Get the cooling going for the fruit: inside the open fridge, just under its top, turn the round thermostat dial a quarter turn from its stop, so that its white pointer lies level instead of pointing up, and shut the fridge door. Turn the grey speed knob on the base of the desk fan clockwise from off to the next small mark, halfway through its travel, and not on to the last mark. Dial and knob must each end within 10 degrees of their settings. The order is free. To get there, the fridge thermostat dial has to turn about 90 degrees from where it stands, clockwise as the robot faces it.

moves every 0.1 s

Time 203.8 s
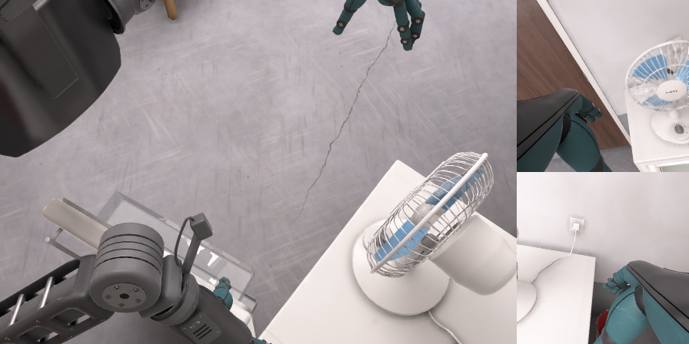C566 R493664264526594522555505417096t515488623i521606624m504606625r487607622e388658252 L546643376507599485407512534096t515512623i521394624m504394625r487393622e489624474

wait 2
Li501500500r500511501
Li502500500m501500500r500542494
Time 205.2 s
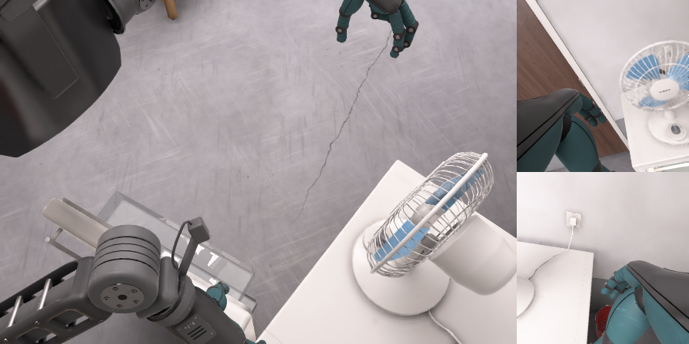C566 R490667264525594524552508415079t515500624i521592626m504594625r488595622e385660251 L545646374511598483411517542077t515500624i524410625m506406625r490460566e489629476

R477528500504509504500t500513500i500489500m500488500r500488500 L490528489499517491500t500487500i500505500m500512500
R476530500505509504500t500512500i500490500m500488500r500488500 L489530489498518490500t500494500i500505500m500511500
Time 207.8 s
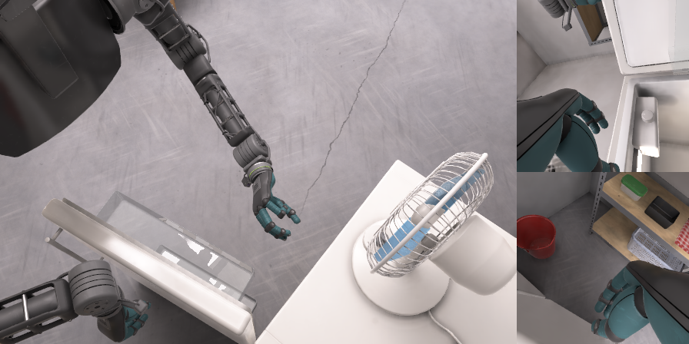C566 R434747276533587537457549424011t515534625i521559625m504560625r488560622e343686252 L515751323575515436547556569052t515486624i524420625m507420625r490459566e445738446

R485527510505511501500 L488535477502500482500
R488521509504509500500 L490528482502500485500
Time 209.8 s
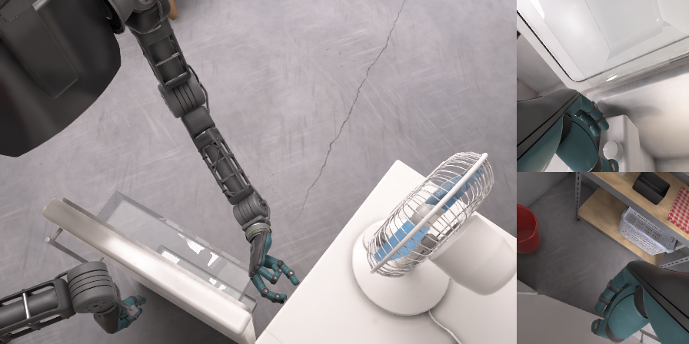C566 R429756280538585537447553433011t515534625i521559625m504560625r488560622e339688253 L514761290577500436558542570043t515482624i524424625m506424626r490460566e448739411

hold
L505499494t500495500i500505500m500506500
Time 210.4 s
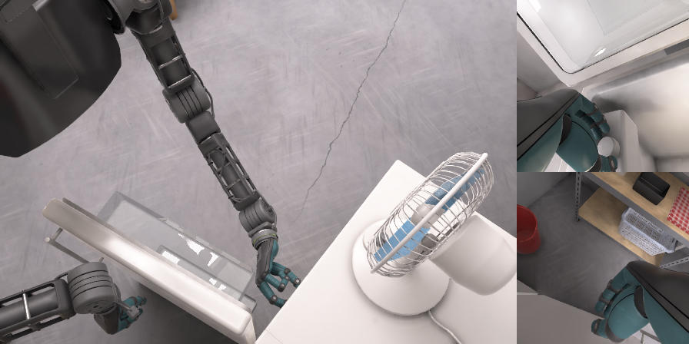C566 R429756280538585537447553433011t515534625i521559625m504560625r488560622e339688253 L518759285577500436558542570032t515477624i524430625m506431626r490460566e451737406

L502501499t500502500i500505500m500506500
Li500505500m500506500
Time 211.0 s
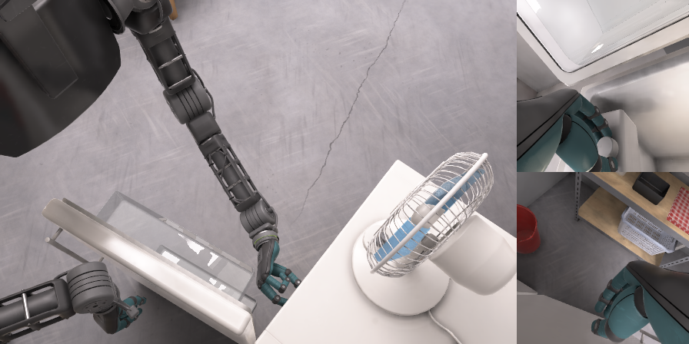C566 R429756280538585537447553433011t515534625i521559625m504560625r488560622e339688253 L518760285577500436558542570026t515479624i524438626m507438626r490460566e452737405

Lt500494499i500503499m500505498
Lt501484497i499507497m499510497r500500497
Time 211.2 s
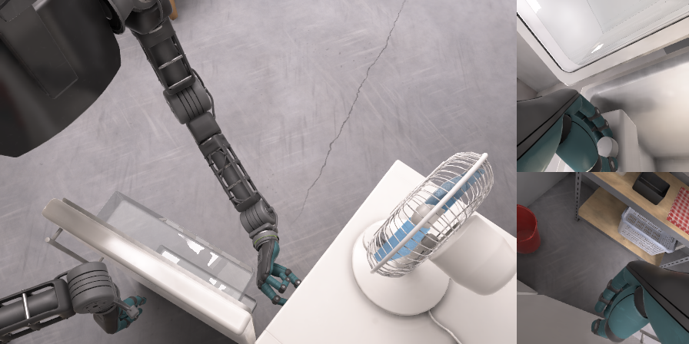C566 R429756280538585537447553433011t515534625i521559625m504560625r488560622e339688253 L518760285577500436558542570026t515479624i524439626m507438625r490460566e452737405

Lt502475493i498512495m499514495
Lt502474492i497513495m499515494r500500497
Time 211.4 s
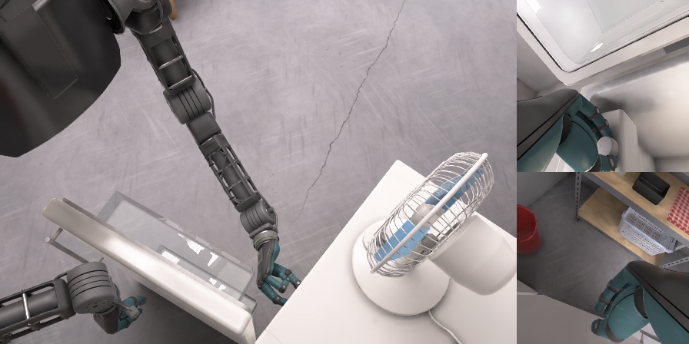C566 R429756280538585537447553433011t515534625i521559625m504560625r488560622e339688253 L518760285577500436558542570022t515476624i524440625m506439625r490459565e452737405

Lt502474492i497514495m499515493r500500497
Lm499516493r500500497
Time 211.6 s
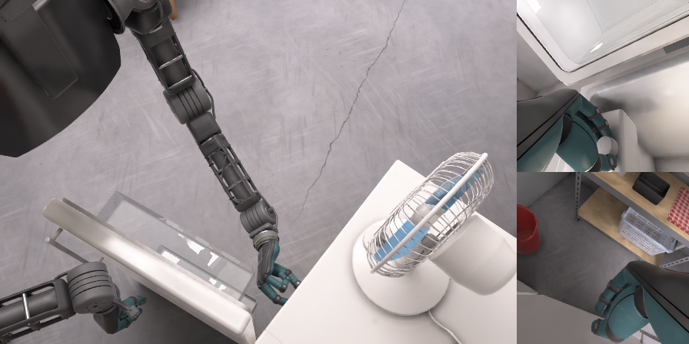C566 R429756280538585537447553433011t515534625i521559625m504560625r488560622e339688253 L518760285577500436558542570021t515475624i524440625m506440625r490459563e452737405

Lr500500497
Lr500500497
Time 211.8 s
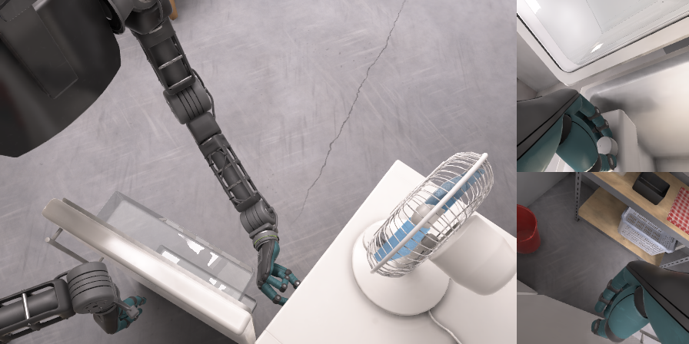C566 R429756280538585537447553433011t515534625i521559625m504560625r488560622e339688253 L518760285577500436558542570020t515475624i524440625m505440625r490459561e452737405

L501500501503500498500
L501500501508500493500r500499497
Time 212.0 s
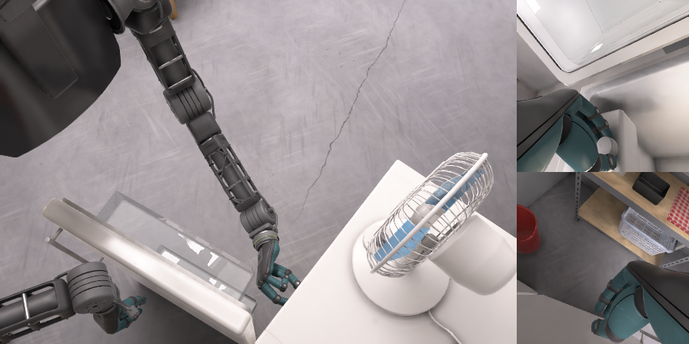C566 R429756280538585537447553433011t515534625i521559625m504560625r488560622e339688253 L518760285577500436559540570020t515476624i524440625m505440625r490459559e452737406

L501501500516500487500
L501501500523500481500
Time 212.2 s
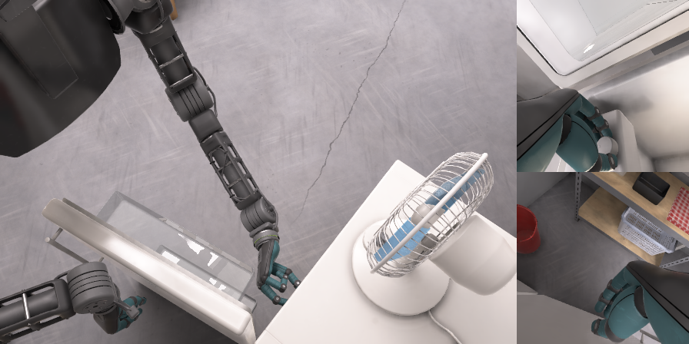C566 R429756280538585537447553433011t515534625i521559625m504560625r488560622e339688253 L518760285577500436561529574020t517476624i524440625m505441625r490459557e454737408

L501501499527500478500t500474491i498513495m500514493r499499499
L500501498529501476500
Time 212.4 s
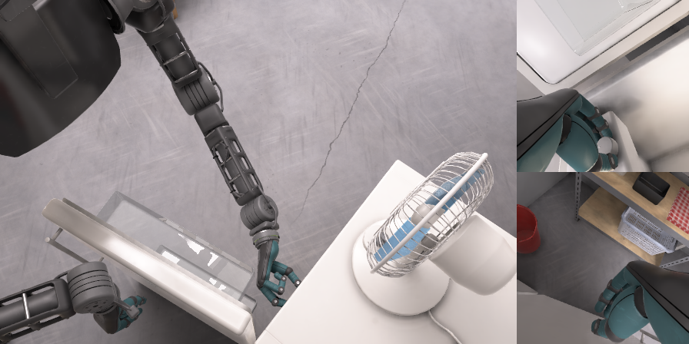C566 R429757280538585537447553433011t515534625i521559625m504560625r488560622e339688253 L518760285577500436564505577020t517476624i524441625m505441625r490458557e459736413

L499500497530501475500
L499499497529501475500e571462510
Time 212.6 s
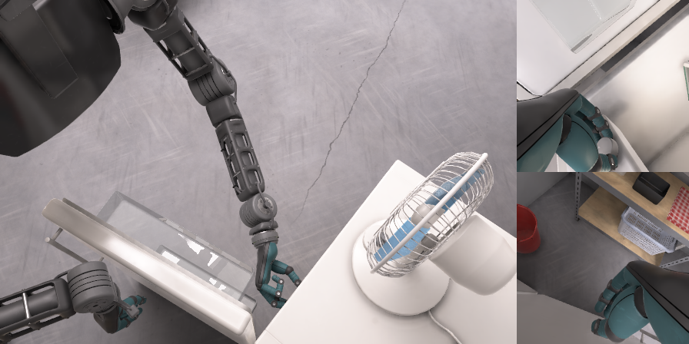C566 R429757280538585537447553434011t515534625i521559625m504560625r488560622e339688253 L519760285577500436562478575020t516477624i524442625m505442625r489458556e471732417

L498500498529501476500t499475493i498509497m501512495r500499499e565456497
L498501497530501476500t497478494i498509497m501511495
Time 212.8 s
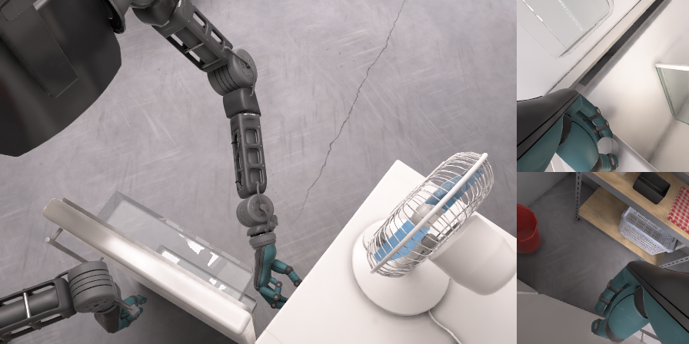C566 R429757280538585537447553434011t515534625i521559625m504560625r488560622e339688253 L519761285577500437556453568020t517477624i524441625m505442625r489457556e484724417

L498501498530501476500t497475493i498510496m500512494
L498501498529501476500t499472491i497511496m499513493
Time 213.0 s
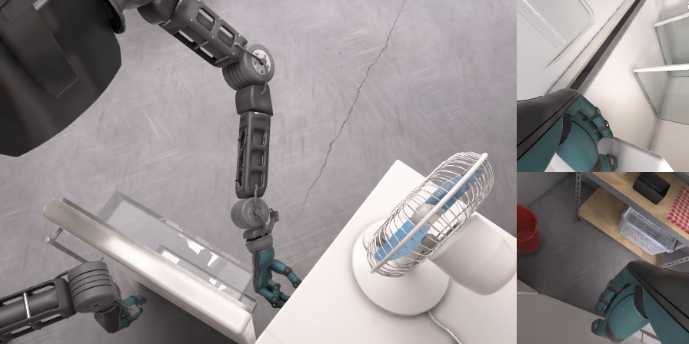C566 R429757280538585537447553433011t515534625i521559625m504560625r488560622e339688253 L519761286577499437546431556021t516477624i524441625m506441625r489457555e493715413

L498501498527501479500
L497501498522501483500
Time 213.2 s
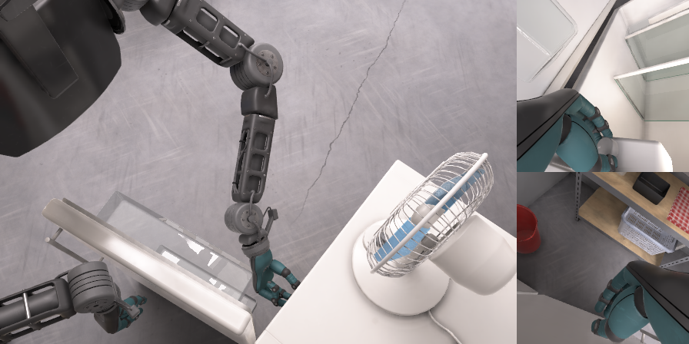C566 R429756280538585537447553433011t515534625i521559625m504560625r488560622e339688253 L520761286577499437536418545021t516477624i524441625m506441625r489457555e497709408

L497501498515501489500
L497500497507501495500
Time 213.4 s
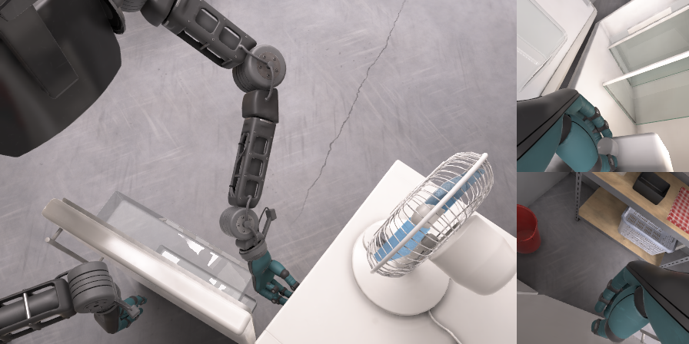C566 R429756280538585537447553433011t515534625i521559625m504560625r488560622e339688253 L520761286577499437525408531021t515477624i523441625m506441625r489457555e498706405

hold
hold
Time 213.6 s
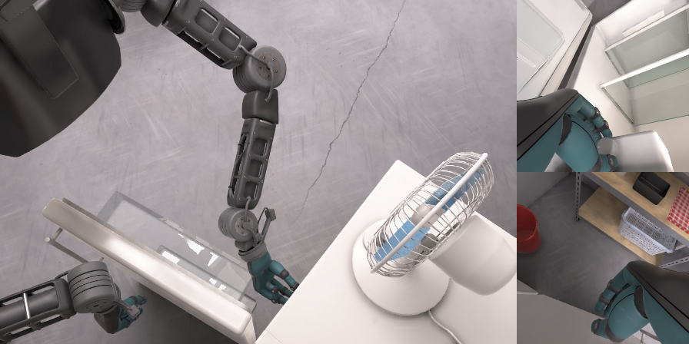C566 R429757280538585537447553433011t515534625i521559625m504560625r488560622e339688253 L520761286577500436524408530021t515477624i523441625m506441625r489457555e498706404

L496500497498500502500
L496500496495500504500
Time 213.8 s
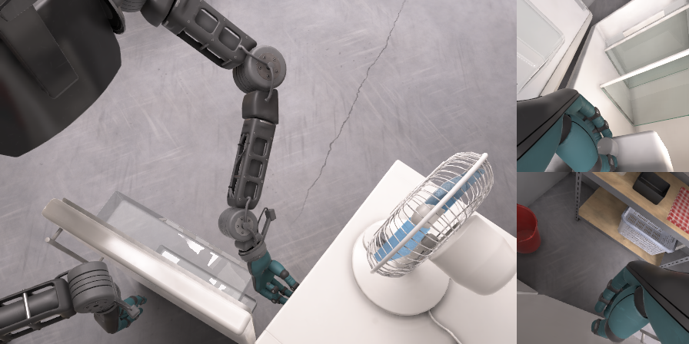C566 R429757280538585537447553433011t515534625i521559625m504560625r488560622e339688253 L520761286577500437524408530021t515477624i523441625m506441625r489457555e498706404

L496500496494501506500
L496500496494501506500
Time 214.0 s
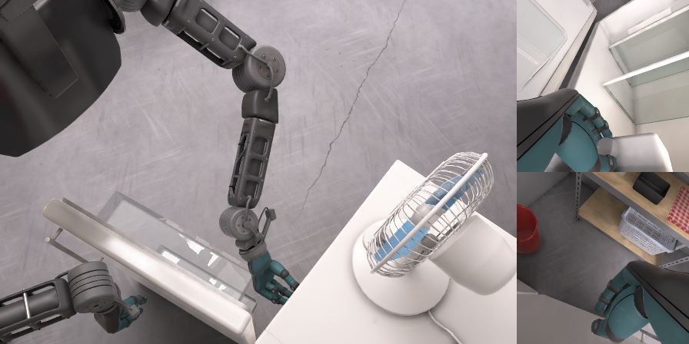C566 R429757280538585537447553433011t515534625i521559625m504560625r488560622e339688253 L520761286578500437527410534021t514477624i523442625m506441625r489457555e497707405

L496500496495501504500i499510497m499515493
hold
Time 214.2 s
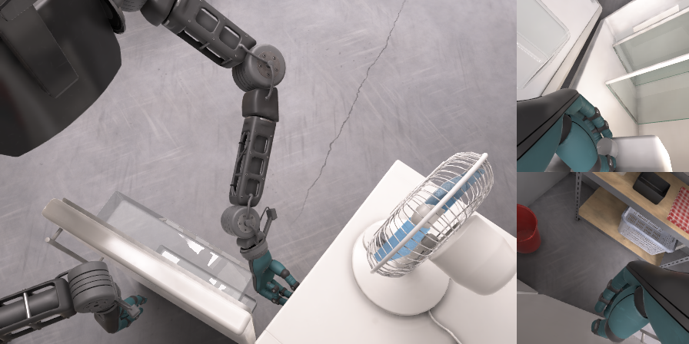C566 R429757280538585537447553433011t515534625i521559625m504560625r488560622e339688253 L520761286577500437529412537021t514477624i524442625m506441625r489457555e497708406

hold
hold
L499500499500500500500
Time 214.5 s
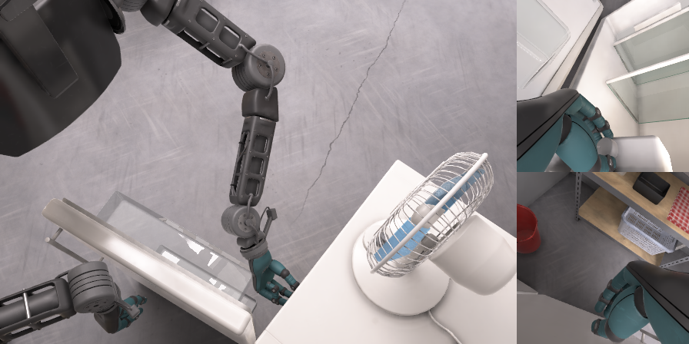C566 R429757280538585537447553433011t515534625i521559625m504560625r488560622e339688253 L520761286577499437530412537020t514477624i525442625m506441625r489457555e497708407

hold
hold
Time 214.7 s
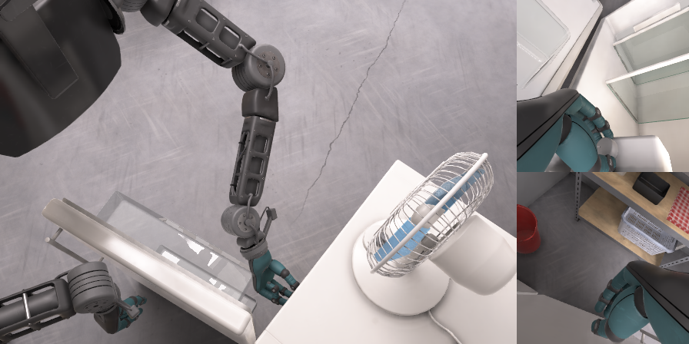C566 R429756280538585537447553433011t515534625i521559625m504560625r488560622e339688253 L520761286577499437529412537020t514477624i525442625m506441626r489457555e497708407

hold
L500500500500500500500
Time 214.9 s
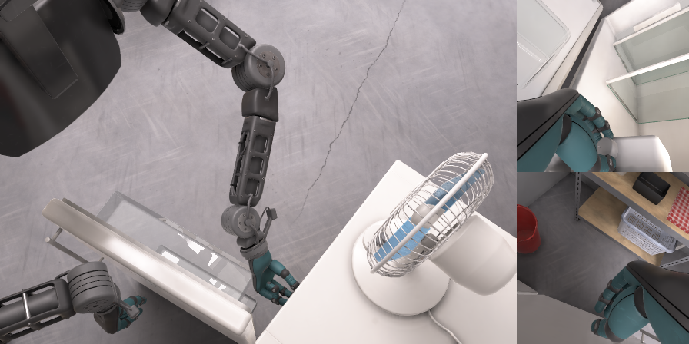C566 R429756280538585537447553433011t515534625i521559625m504560625r488560622e339688253 L520761286577499437529412537020t514477624i525442625m506441626r489457555e497708407

hold
hold
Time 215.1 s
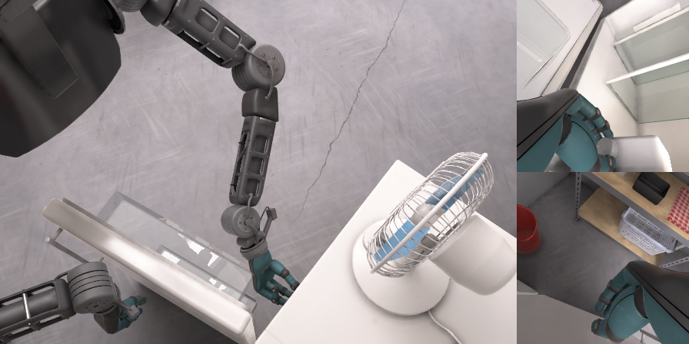C566 R429756280538585537447553433011t515534625i521559625m504560625r488560622e339688253 L520761286577499437529412537020t514477624i525442625m506441626r489457555e497708407

hold
Lt502480495i498506498m499511495
L498500498500500501500t500494499i499502499m500503499
L496500497499501501500t500501500i500499500m500499500
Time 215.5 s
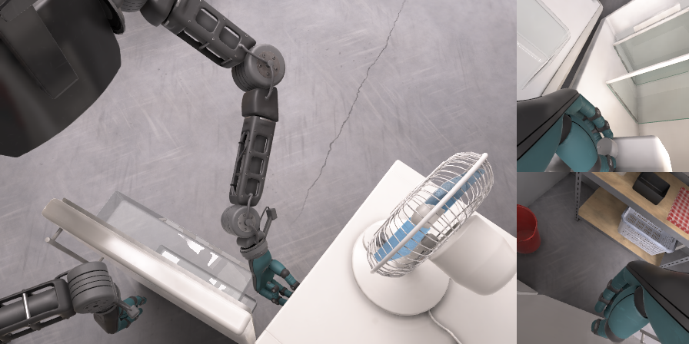C566 R429756280538585537447553433011t515534625i521559625m504560625r488560622e339688253 L520761286577499437530412537021t514477624i524442626m506441626r489457555e497708407

L496500496499501501500t500503500i500497500m500496500
L497500497t500504500i500493500m500493500r500500501
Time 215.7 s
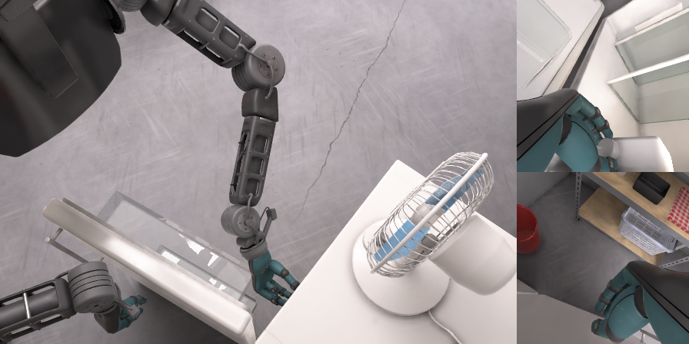C566 R429757280538585537447553433011t515534625i521559625m504560625r488560622e340688253 L519761286577500436531412537025t514480624i525440626m506439626r489457555e497708407

Lt500514499i500480499m500480499r500502505
Lt501518499i499482500m500480500r500501505
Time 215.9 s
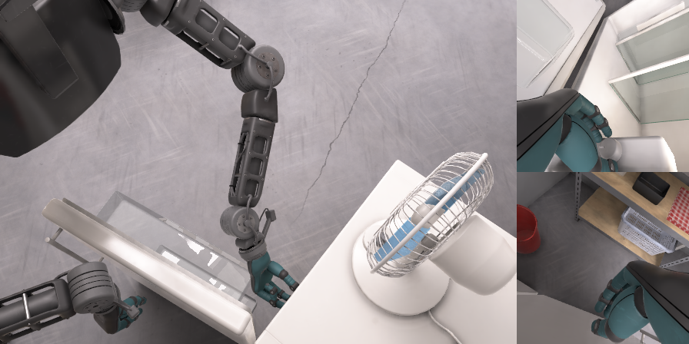C566 R429756280538585537447553433011t515534625i521559625m504560625r488560622e339688253 L519761285577500436531413537036t514484624i524433625m506432626r489457557e497708406

Lt501511500i499484500r500501505
Lt500505500r501501505
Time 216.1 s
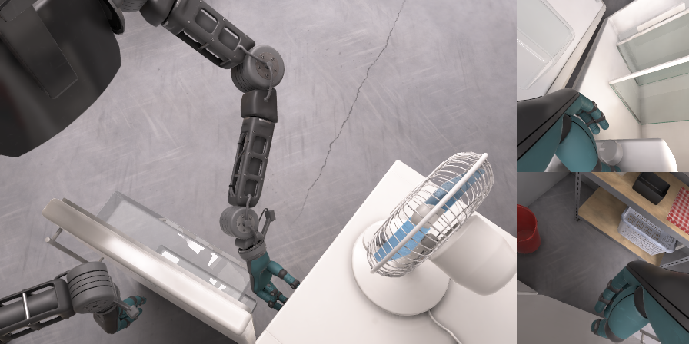C566 R429757280538585537447553433011t515534625i521559625m504560625r488560622e339688253 L518762285577500436531413537056t516491624i524421625m506419626r489458560e497708406

Lr501501505
Lr500501504
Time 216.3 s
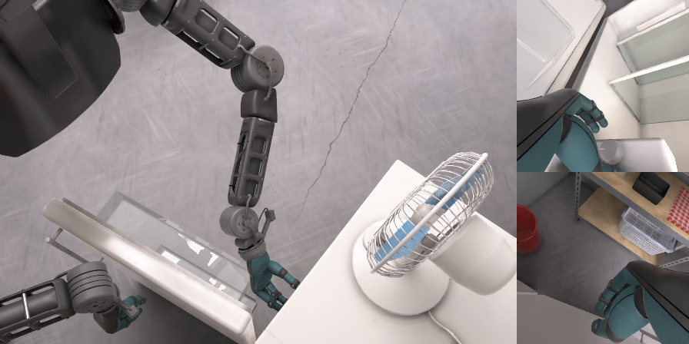C566 R429756280538585537447553433011t515534625i521559625m504560625r488560622e339688253 L518761285577500436531413538058t516490624i524418625m506417626r490459564e497708406

L500499501
L497499503t498504500
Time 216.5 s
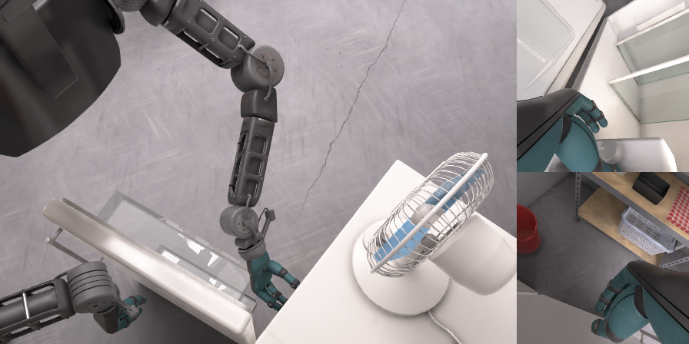C566 R429756280538585537447553433011t515534625i521559625m504560625r488560622e339688253 L519761285577500436531413538057t516490624i523418625m506417626r490459565e497708407

L488498510
L479496518499499502500t498505500
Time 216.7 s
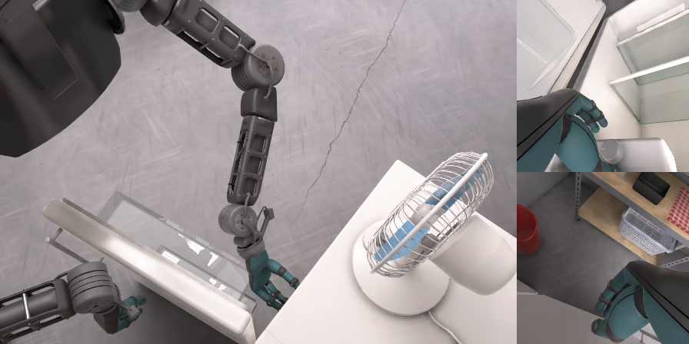C566 R429756280538585537447553433011t515534625i521559625m504560625r488560622e339688253 L518761286577500436531413538057t516490624i524418625m506417626r490460566e497708408

L475492525494496506500
L480486528490493510500t499500500
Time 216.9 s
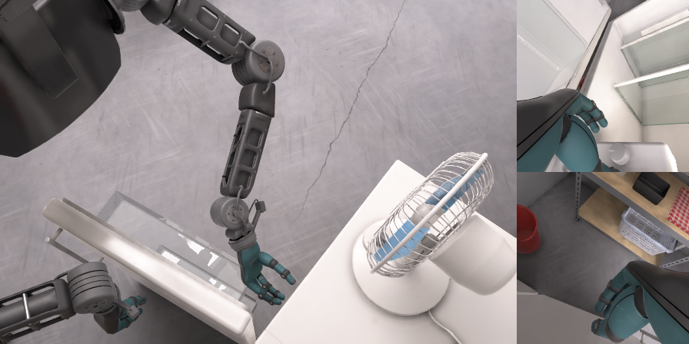C566 R429756280538585537447553433011t515534625i521559625m504560625r488560622e339688253 L512759292578500438533415541061t514494624i523418625m506417626r490460566e497710413

L491478527488492513500t500496500
L503470523488492513500
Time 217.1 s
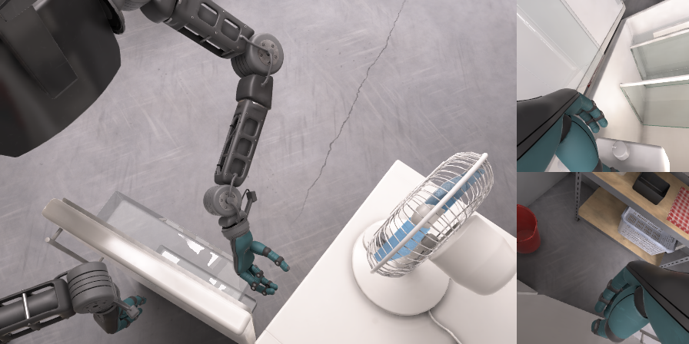C566 R429757280538585537447553433011t515534625i521559625m504560625r488560622e339688253 L509756298582503442538422550060t514492624i523417625m506417626r490460566e497711420

L511466520487491513500t501497500
L514466518487491513500
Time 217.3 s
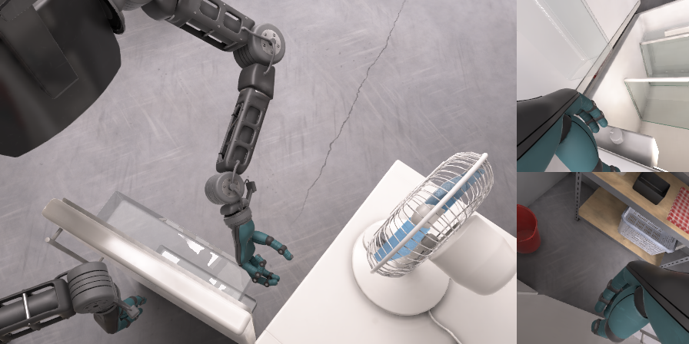C566 R429756280538585537447553433011t515534625i521559625m504560625r488560622e339688253 L511749302585505447541431559058t515490624i523418625m506417626r490460566e498710426

L514467518487492513500
L515466518488492513500
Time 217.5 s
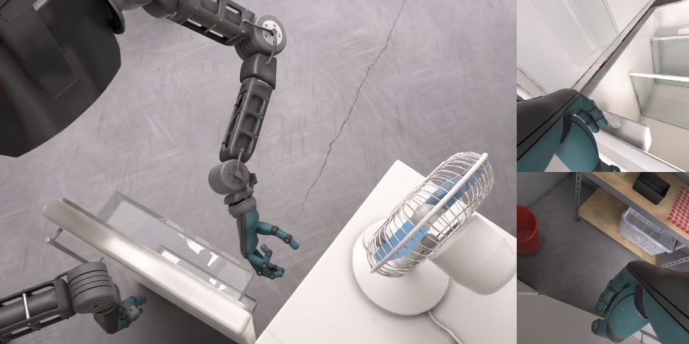C566 R429756280538585537447553433011t515534625i521559625m504560625r488560622e339688253 L513744305586508450543438565058t515490624i523417625m506417626r490460566e499709431

L517466518488492513500
L519466517488491512500e505488522
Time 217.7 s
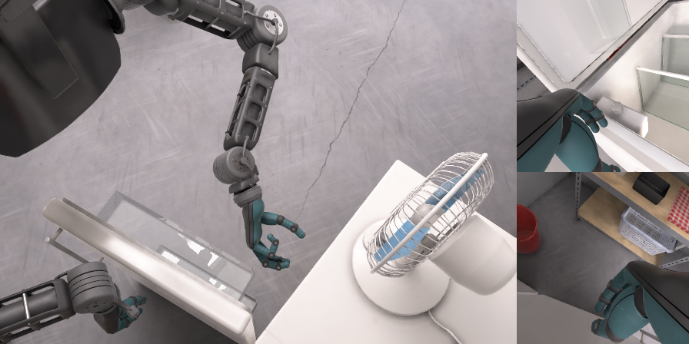C566 R429756280538585537447553433011t515534625i521559625m504560625r488560622e339688253 L517735310588513455545451574058t515490624i523417625m506417626r490460566e499707436

L521468516487491512500
L524470515487491513500
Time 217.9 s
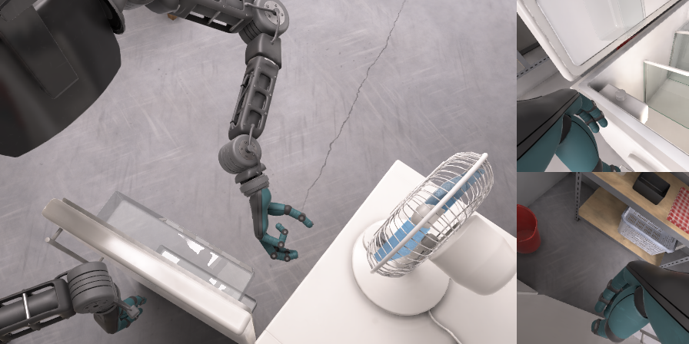C566 R429756280538585537447553433011t515534625i521559625m504560625r488560622e339688253 L521729313590517460544461581058t515490624i523418625m506417626r490460566e500704440

L529475513487492513500
L534480510488492513500
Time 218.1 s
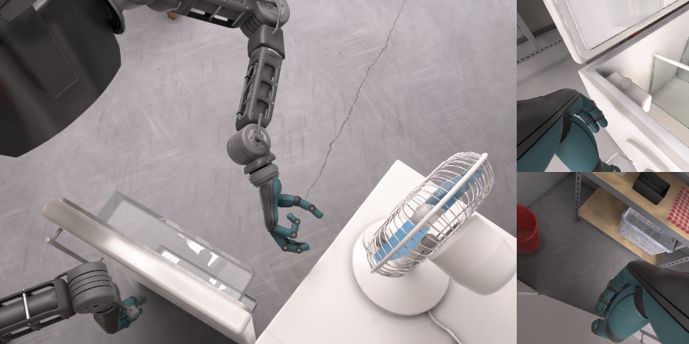C566 R429756280538585537447553433011t515534625i521559625m504560625r488560622e339688253 L527724316590522463542473587058t515490624i523417625m506417626r490460566e500702444

L539488505488492513500
L539493502488492512500
